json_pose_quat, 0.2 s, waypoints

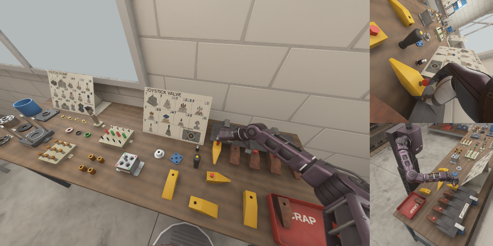R 558 -80 113, 35 0 -94, 2 100 1, 16, tips 13 19 105, 12 59 105, 5 36 62, -8 34 55, -18 33 50. Base. Camera 128 18 652, 68 17 -71, 25 -97 0
{"arm": {"position": [0.558, -0.080, 0.113], "rotation": [0.177, 0.011, 0.984, 0.002], "gripper": 0.016, "thumb": [0.013, 0.019, 0.105], "index": [0.012, 0.059, 0.105], "middle": [0.005, 0.036, 0.062], "ring": [-0.008, 0.034, 0.055], "little": [-0.018, 0.033, 0.050]}, "base": [0.000, 0.000, 0.000]}

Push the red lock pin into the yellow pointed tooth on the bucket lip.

{"arm": {"position": [0.557, -0.083, 0.100], "rotation": [0.174, 0.010, 0.985, -0.003], "index": [0.013, 0.058, 0.105], "middle": [0.005, 0.037, 0.062], "ring": [-0.008, 0.034, 0.056]}}
